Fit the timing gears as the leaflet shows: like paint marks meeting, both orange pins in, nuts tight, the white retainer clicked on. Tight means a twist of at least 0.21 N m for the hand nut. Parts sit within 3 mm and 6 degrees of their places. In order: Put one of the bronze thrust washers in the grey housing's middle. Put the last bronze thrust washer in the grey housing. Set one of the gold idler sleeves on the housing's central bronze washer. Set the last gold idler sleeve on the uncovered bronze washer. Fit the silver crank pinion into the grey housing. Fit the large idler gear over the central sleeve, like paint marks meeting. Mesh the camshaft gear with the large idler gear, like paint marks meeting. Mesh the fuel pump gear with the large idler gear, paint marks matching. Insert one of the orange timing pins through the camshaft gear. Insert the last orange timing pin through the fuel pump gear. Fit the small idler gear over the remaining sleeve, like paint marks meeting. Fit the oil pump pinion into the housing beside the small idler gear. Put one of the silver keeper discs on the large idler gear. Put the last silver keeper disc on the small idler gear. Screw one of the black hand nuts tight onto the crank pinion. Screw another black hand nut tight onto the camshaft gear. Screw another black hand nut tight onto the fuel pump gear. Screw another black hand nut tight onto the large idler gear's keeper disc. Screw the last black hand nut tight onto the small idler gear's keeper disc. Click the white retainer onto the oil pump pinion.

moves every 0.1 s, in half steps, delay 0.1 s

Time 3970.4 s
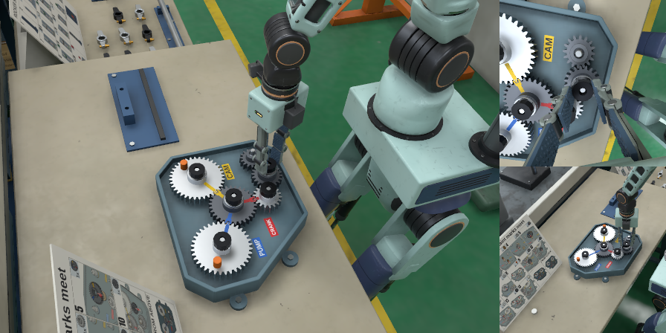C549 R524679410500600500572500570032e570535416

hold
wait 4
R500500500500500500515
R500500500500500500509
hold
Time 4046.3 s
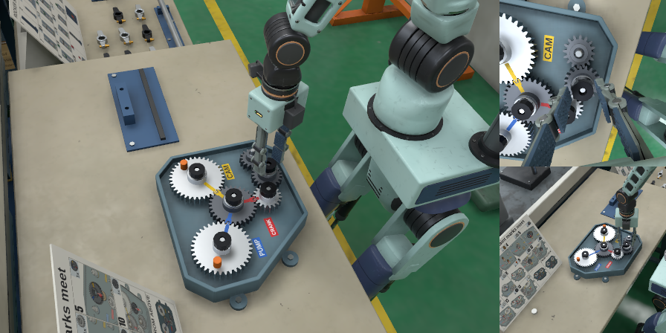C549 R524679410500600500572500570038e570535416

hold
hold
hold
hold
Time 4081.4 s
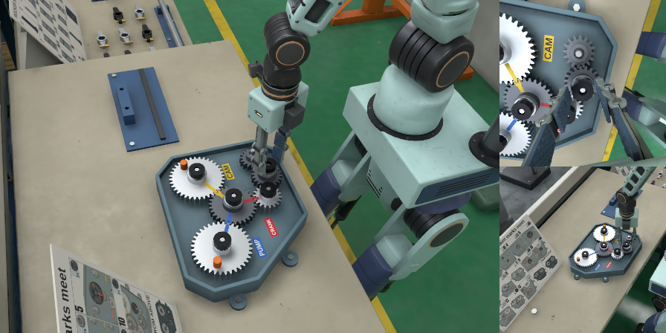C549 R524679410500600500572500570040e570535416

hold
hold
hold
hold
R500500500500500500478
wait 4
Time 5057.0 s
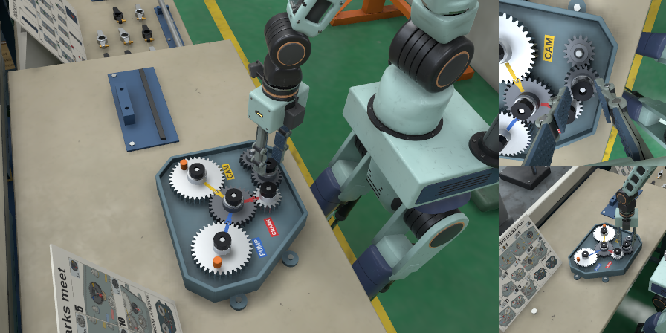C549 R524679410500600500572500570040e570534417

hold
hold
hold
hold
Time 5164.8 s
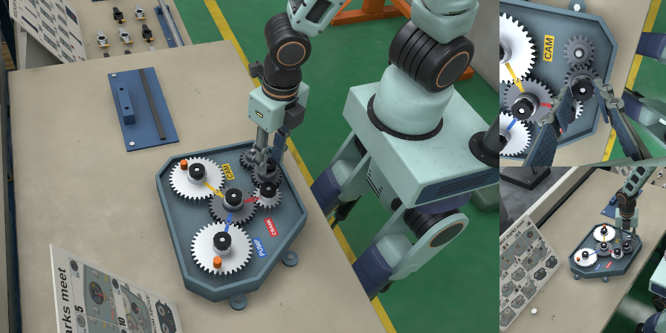C549 R524679410500600500572500570041e570534417

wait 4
R500500500500500500478
hold
hold
hold
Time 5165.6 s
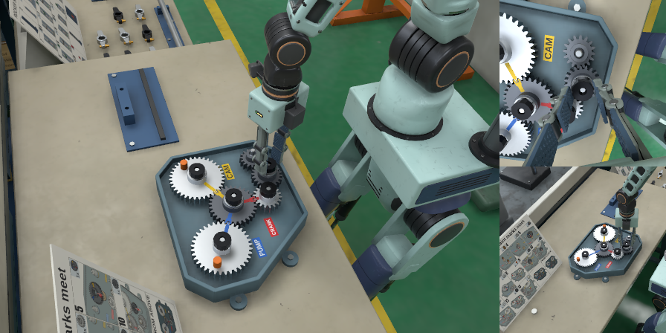C549 R524679410500600500572500570032e570534417

hold
hold
hold
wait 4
R500500500500500500515
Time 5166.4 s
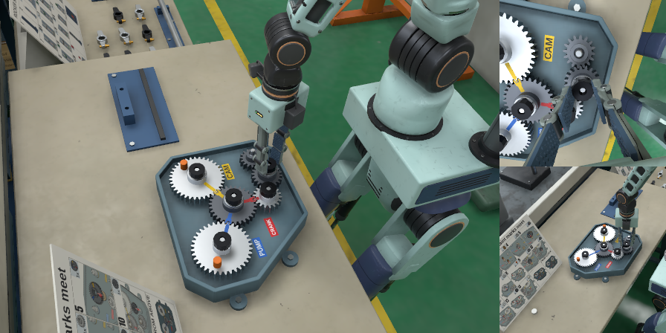C549 R524679410500600500572500570031e570534417

R500500500500500500509
hold
hold
hold
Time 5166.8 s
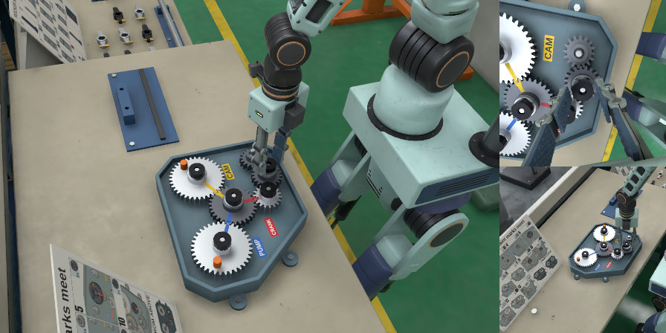C549 R524679410500600500572500570041e570534417

hold
hold
hold
R500500500500500500478
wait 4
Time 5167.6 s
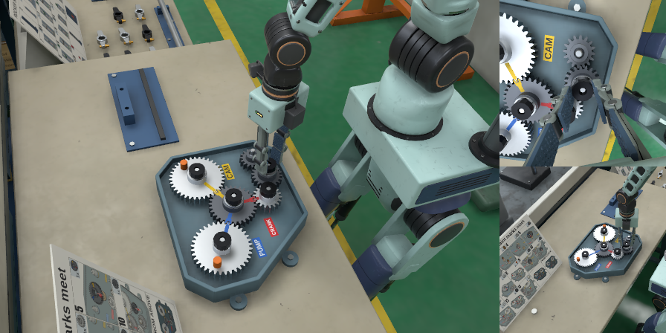C549 R524679410500600500572500570032e570534417

hold
hold
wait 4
R500500500500500500515
R500500500500500500509
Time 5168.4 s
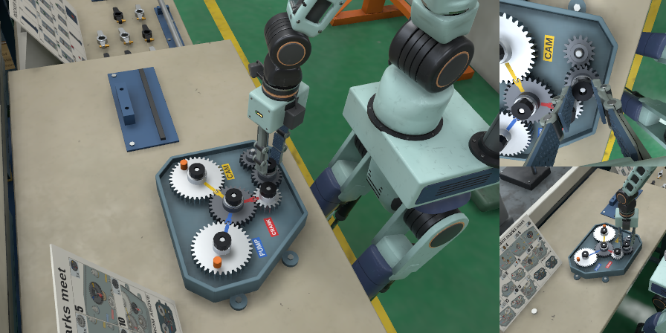C549 R524679410500600500572500570031e570534417

hold
hold
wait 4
R500500500500500500478
hold
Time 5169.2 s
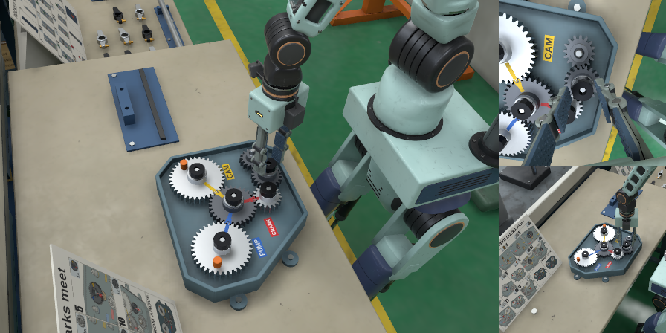C549 R524679410500600500572500570041e570534417

hold
hold
hold
hold
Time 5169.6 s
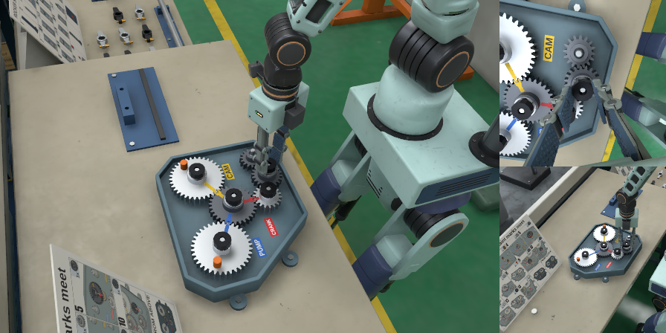C549 R524679410500600500572500570032e570534417

hold
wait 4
R500500500500500500514
R500500500500500500509
hold
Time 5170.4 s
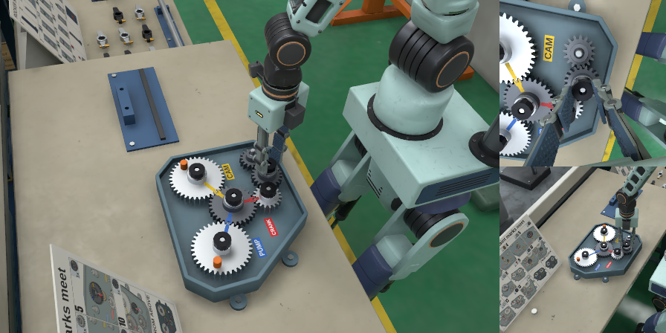C549 R524679410500600500572500570035e570534417

hold
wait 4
R500500500500500500478
hold
hold
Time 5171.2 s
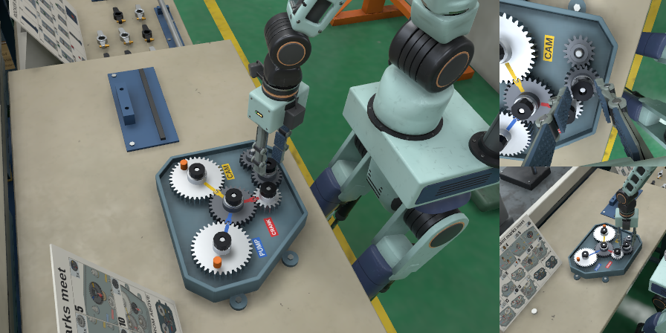C549 R524679410500600500572500570037e570534417

hold
hold
hold
hold
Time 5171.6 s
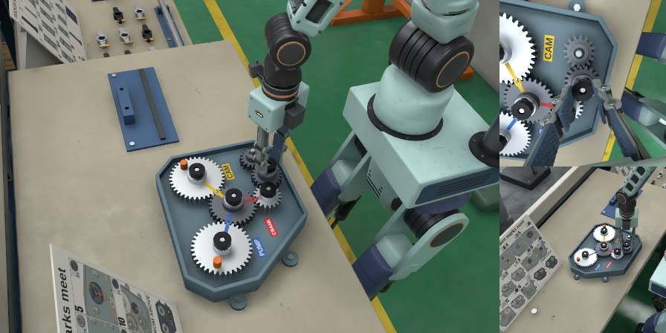C549 R524679410500600500572500570031e570534417

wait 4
R500500500500500500514
R500500500500500500509
hold
hold
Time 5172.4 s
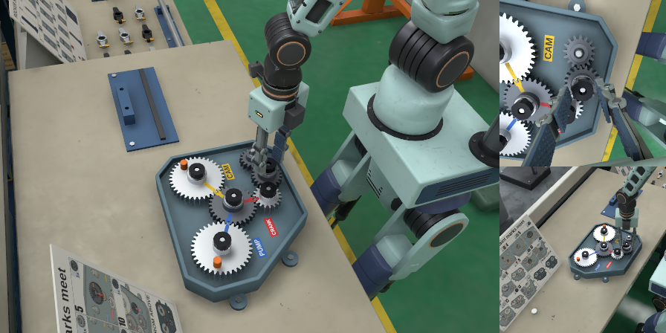C549 R524679410500600500572500570040e570534417

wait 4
R500500500500500500478
hold
hold
hold
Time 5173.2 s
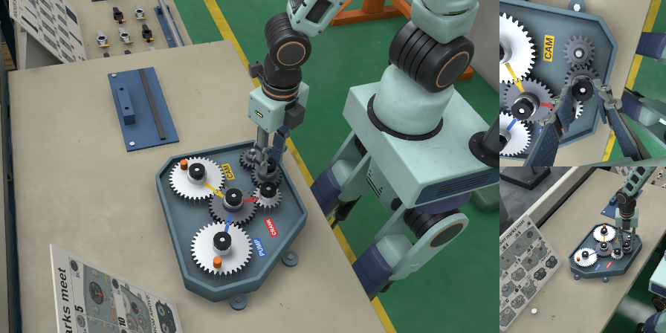C549 R524679410500600500572500570032e570534417

hold
hold
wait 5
R500500500500500500515
R500500500500500500509
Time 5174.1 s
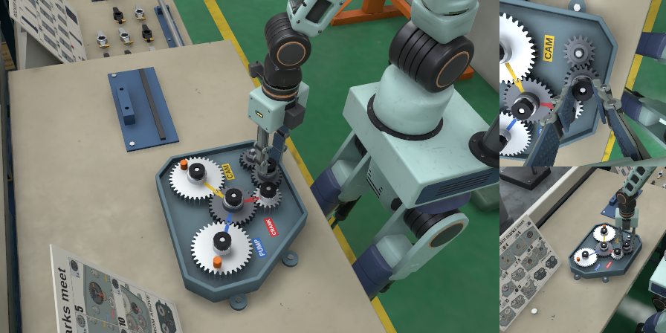C549 R524679410500600500572500570031e570534417

hold
hold
hold
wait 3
R500500500500500500478
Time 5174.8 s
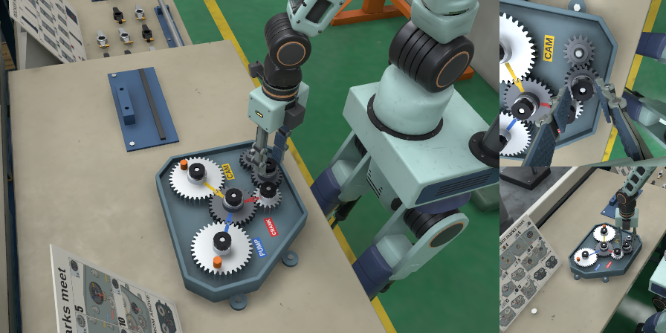C549 R524679410500600500572500570041e570534417

hold
hold
hold
hold
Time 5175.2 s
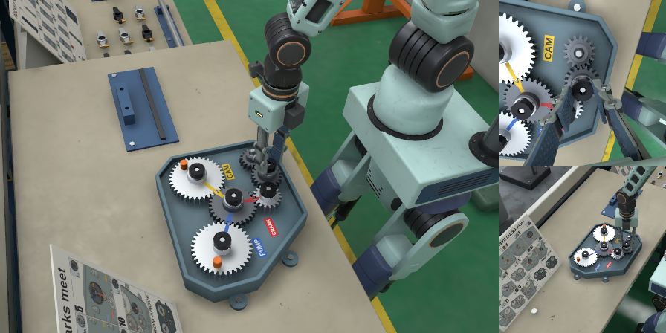C549 R524679410500600500572500570032e570534417

hold
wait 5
R500500500500500500515
R500500500500500500509
hold
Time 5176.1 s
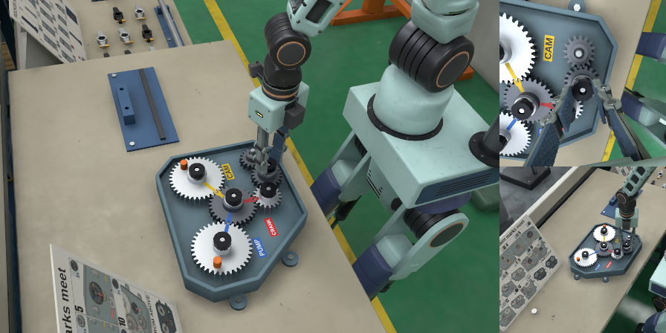C549 R524679410500600500572500570033e570534417

hold
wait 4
R500500500500500500478
hold
hold
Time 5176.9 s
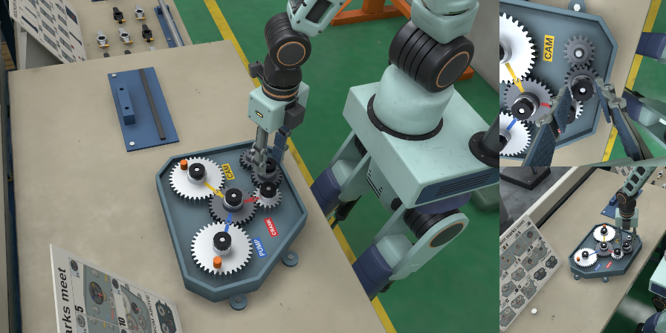C549 R524679410500600500572500570037e570534417

hold
hold
hold
hold
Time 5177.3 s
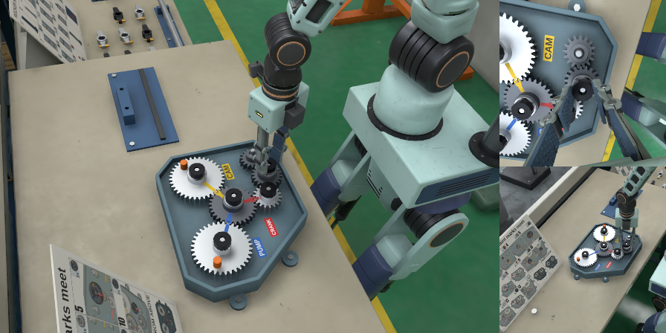C549 R524679410500600500572500570031e570534417

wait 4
R500500500500500500514
R500500500500500500509
hold
hold
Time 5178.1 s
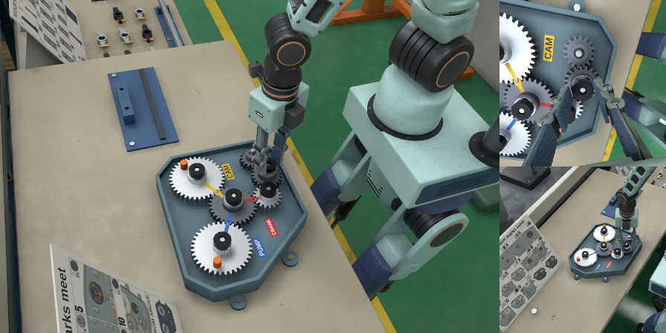C549 R524679410500600500572500570041e570534417

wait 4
R500500500500500500478
hold
hold
hold
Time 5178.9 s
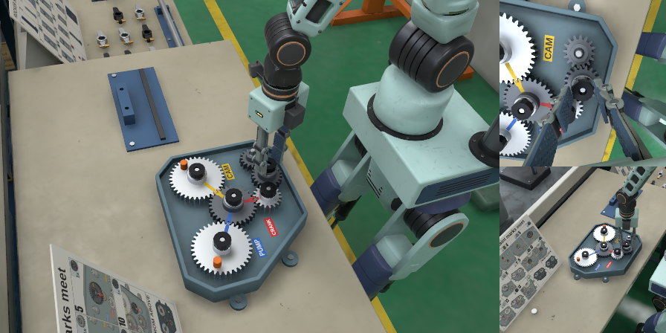C549 R524679410500600500572500570033e570534417

hold
hold
hold
hold
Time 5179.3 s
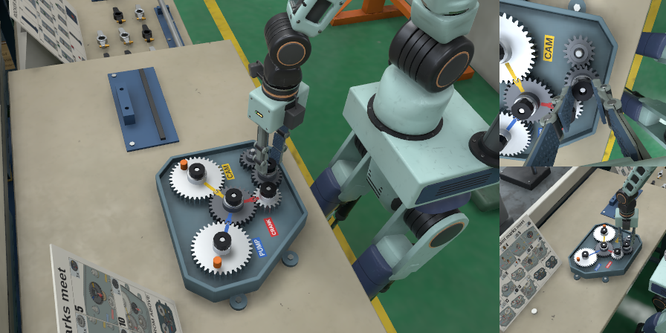C549 R524679410500600500572500570031e570534417

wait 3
R500500500500500500515
R500500500500500500509
hold
hold
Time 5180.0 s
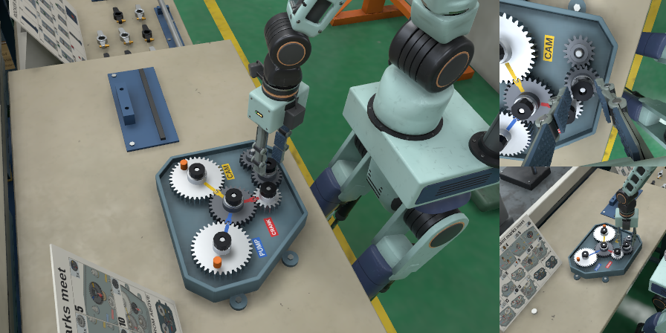C549 R524679410500600500572500570041e570534417

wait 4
R500500500500500500478
hold
hold
hold
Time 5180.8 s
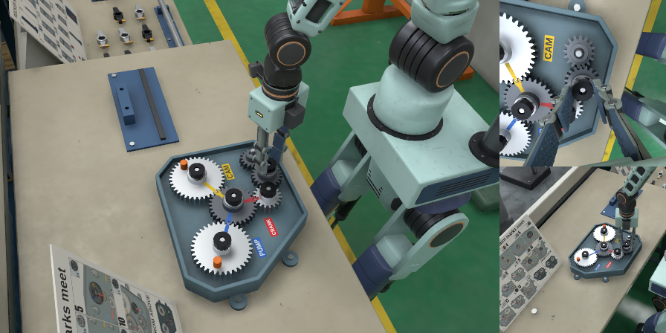C549 R524679410500600500572500570032e570534417

hold
hold
hold
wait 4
R500500500500500500514
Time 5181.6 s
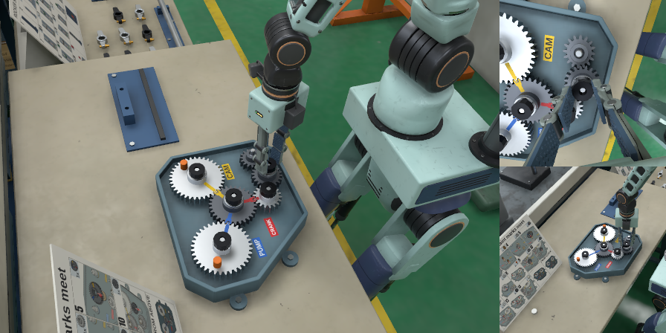C549 R524679410500600500572500570031e570534417

R500500500500500500509
hold
hold
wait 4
R500500500500500500478
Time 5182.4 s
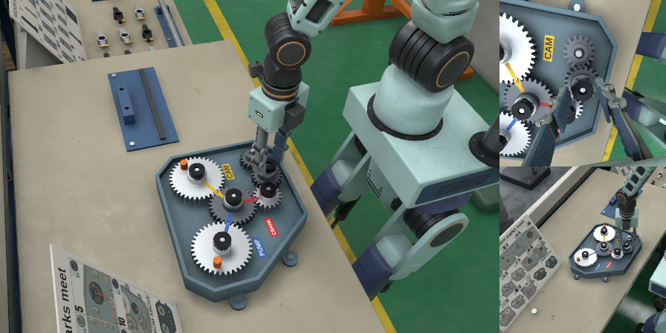C549 R524679410500600500572500570041e570534417

hold
hold
hold
hold
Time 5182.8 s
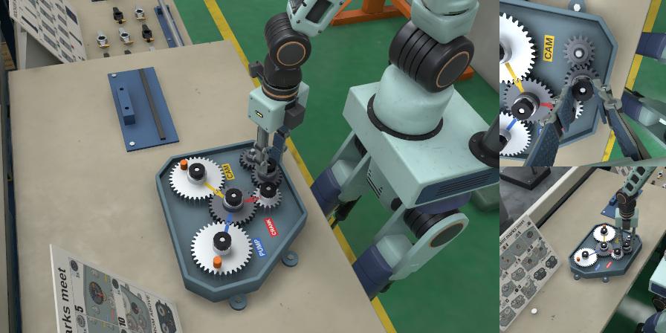C549 R524679410500600500572500570032e570534417

hold
hold
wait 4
R500500500500500500515
R500500500500500500509
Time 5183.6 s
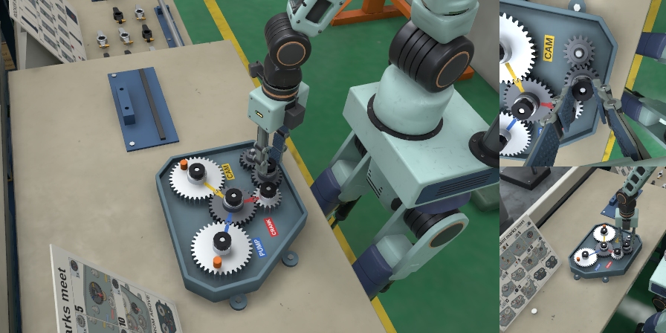C549 R524679410500600500572500570031e570534417

hold
hold
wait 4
R500500500500500500478
hold
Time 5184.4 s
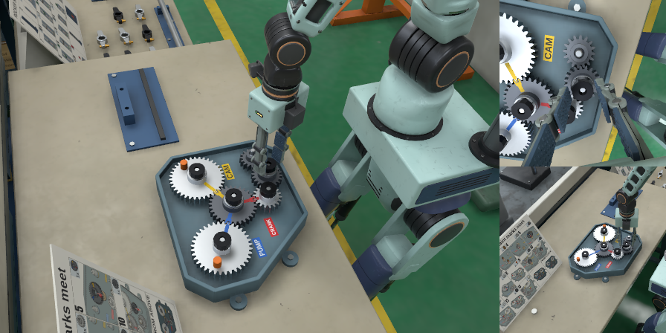C549 R524679410500600500572500570040e570534417

hold
hold
hold
hold
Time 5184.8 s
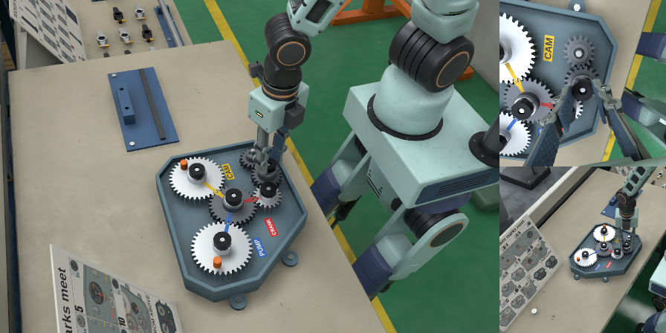C549 R524679410500600500572500570032e570534417

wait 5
R500500500500500500515
R500500500500500500509
hold
hold
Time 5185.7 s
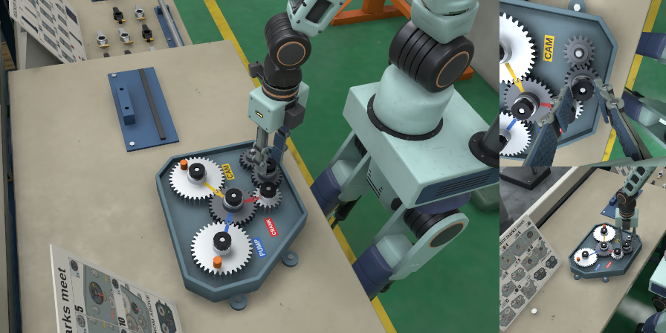C549 R524679410500600500572500570041e570534417

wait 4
R500500500500500500478
hold
hold
hold
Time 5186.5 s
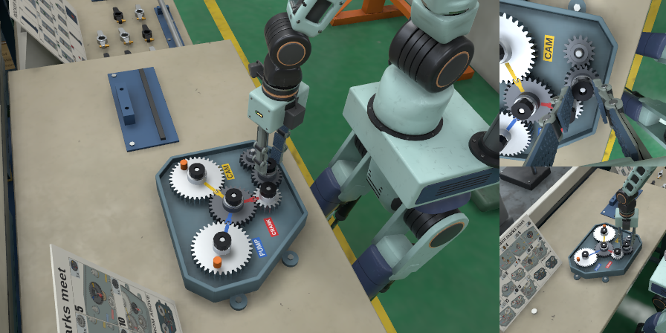C549 R524679410500600500572500570032e570534417

hold
hold
hold
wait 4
R500500500500500500515
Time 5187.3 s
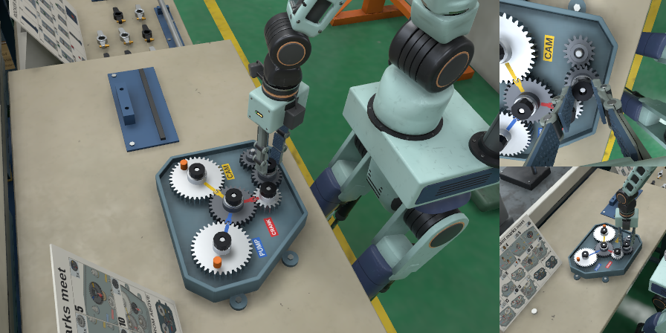C549 R524679410500600500572500570031e570534417

R500500500500500500509
hold
hold
hold
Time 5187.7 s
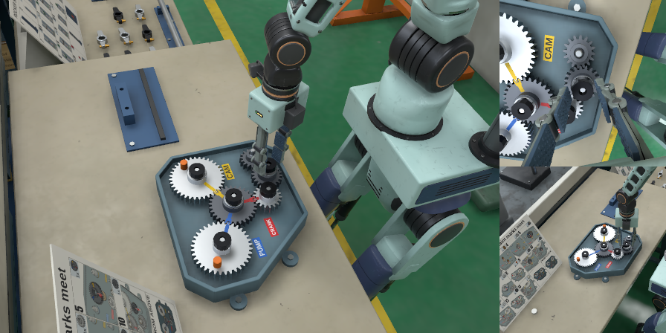C549 R524679410500600500572500570041e570534417

hold
hold
hold
R500500500500500500478
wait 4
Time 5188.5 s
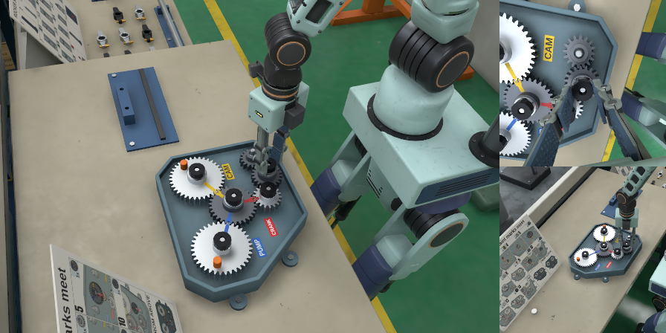C549 R524679410500600500572500570032e570534417

hold
hold
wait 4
R500500500500500500515
R500500500500500500509
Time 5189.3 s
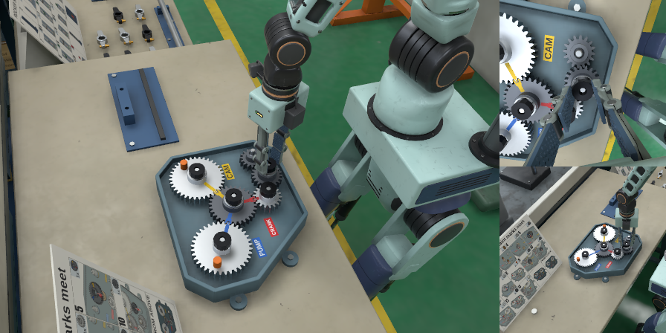C549 R524679410500600500572500570031e570534417

hold
hold
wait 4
R500500500500500500478
hold
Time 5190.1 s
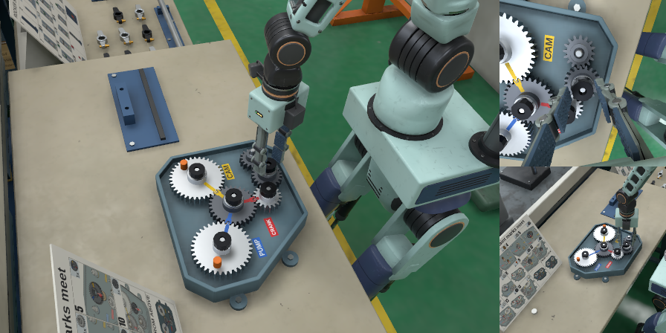C549 R524679410500600500572500570041e570534417

hold
hold
hold
hold
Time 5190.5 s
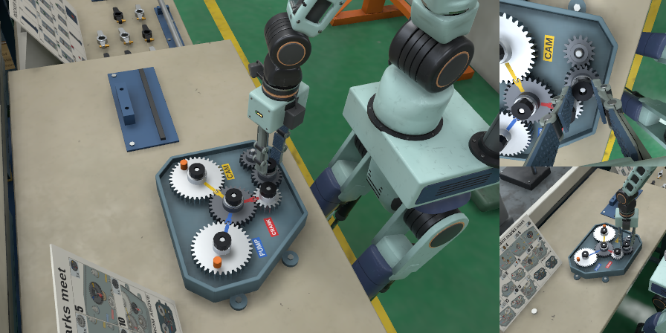C549 R524679410500600500572500570032e570534417

hold
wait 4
R500500500500500500515
R500500500500500500509
hold
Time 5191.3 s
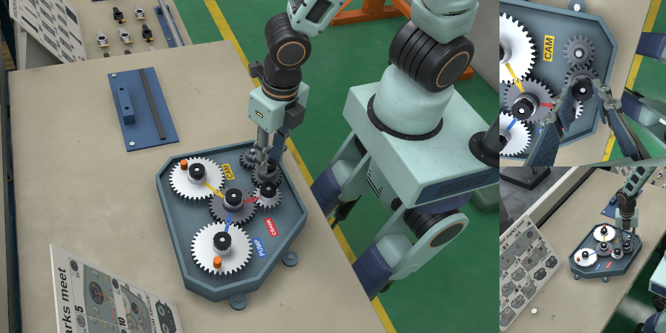C549 R524679410500600500572500570033e570534417

hold
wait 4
R500500500500500500478
hold
hold
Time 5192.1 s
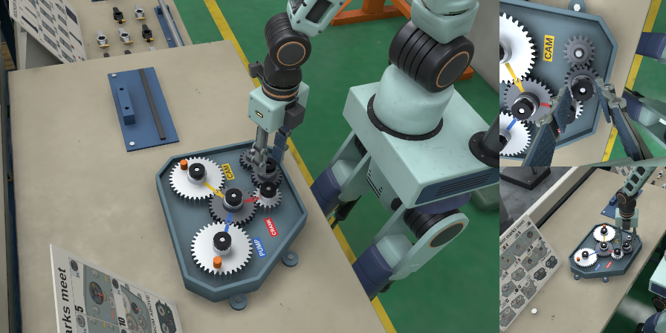C549 R524679410500600500572500570037e570534417

hold
hold
hold
hold
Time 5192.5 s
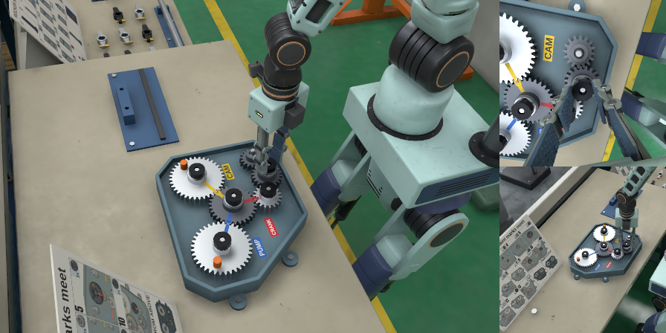C549 R524679410500600500572500570031e570534417

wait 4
R500500500500500500514
R500500500500500500509
hold
hold
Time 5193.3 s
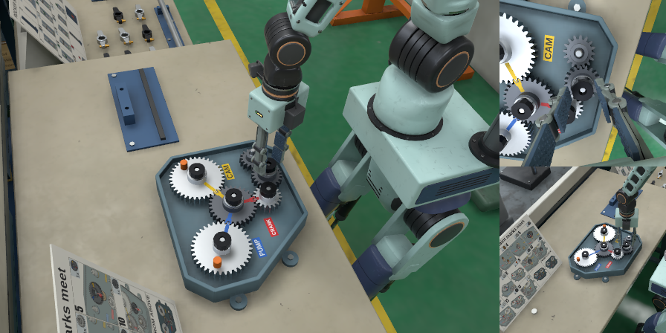C549 R524679410500600500572500570041e570534417

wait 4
R500500500500500500478
hold
hold
hold
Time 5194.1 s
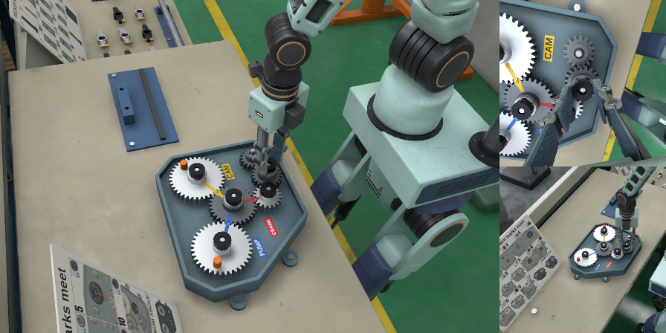C549 R524679410500600500572500570032e570534417

hold
hold
hold
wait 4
R500500500500500500514
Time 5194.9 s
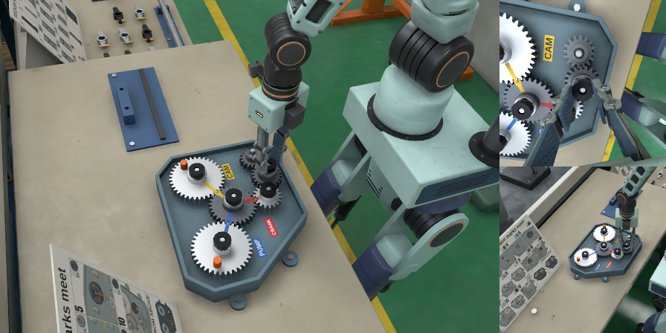C549 R524679410500600500572500570031e570534417

R500500500500500500509
hold
hold
hold
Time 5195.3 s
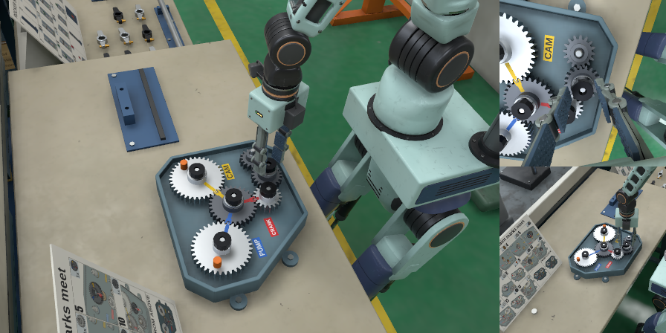C549 R524679410500600500572500570041e570534417

hold
hold
hold
R500500500500500500478
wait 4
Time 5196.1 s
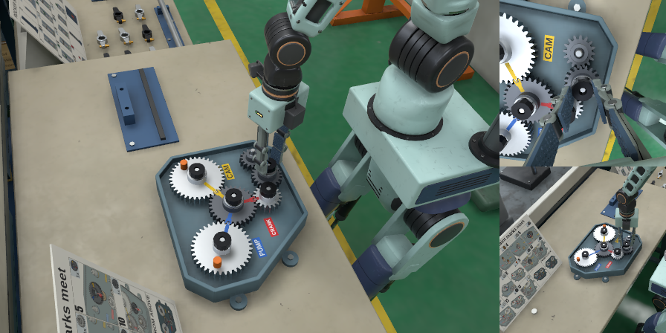C549 R524679410500600500572500570032e570534417

hold
hold
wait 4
R500500500500500500514
R500500500500500500509
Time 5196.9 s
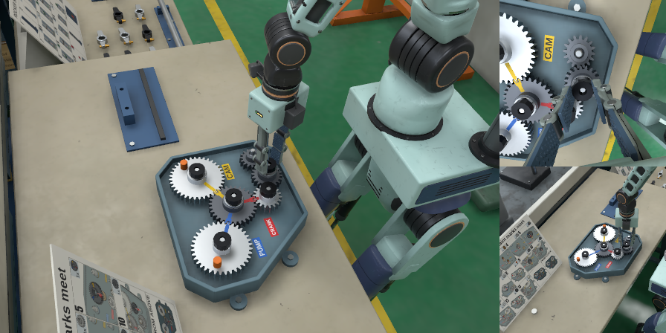C549 R524679410500600500572500570031e570534417

hold
hold
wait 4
R500500500500500500478
hold
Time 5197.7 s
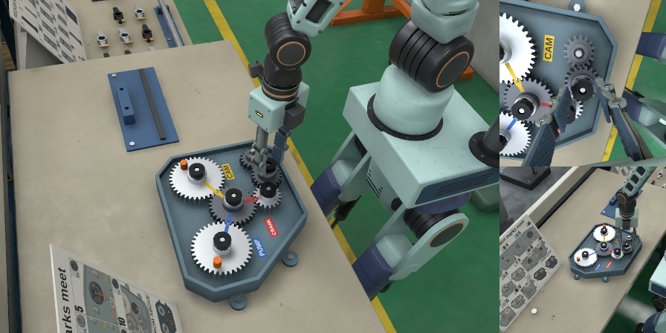C549 R524679410500600500572500570041e570534417

hold
hold
hold
hold
